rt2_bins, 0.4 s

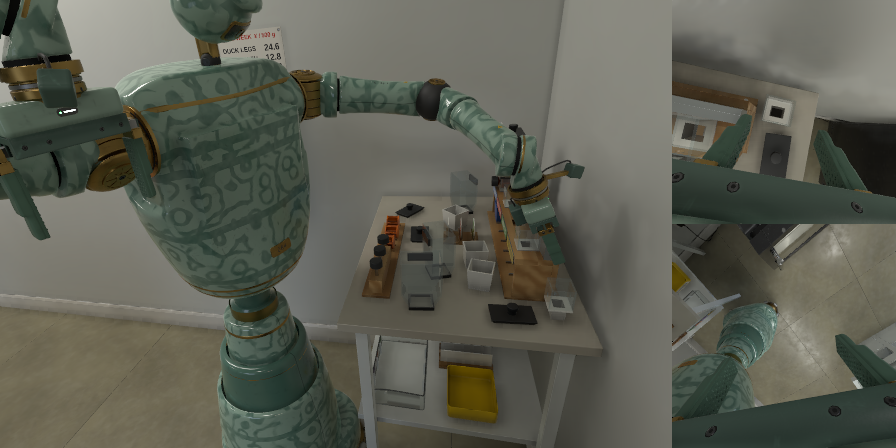R 250 -341 455, 0 0 -100, 0 -100 0, 110. L 628 284 175, 39 16 -91, 39 -92 0, 70. Base. Camera 730 -490 610, -58 68 -45, 79 61 -10

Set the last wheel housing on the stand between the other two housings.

0 128 128 128 128 128 128 0 141 119 82 127 128 127 92 128 128 128
